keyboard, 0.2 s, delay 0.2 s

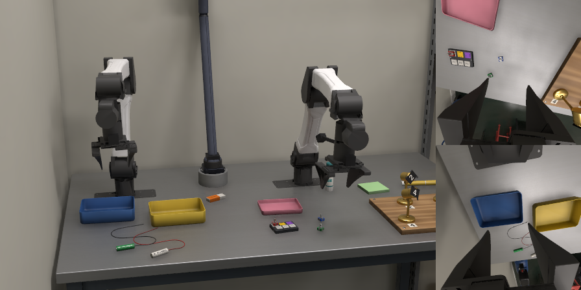R -311 614 1808, 3 100 -3, 98 -2 20, 75. L 326 654 1729, -4 100 -1, 98 4 21, 75. Camera 776, 0 29 96, 100 1 0

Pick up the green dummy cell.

R> d1 f3 s2 i2 e1 x4
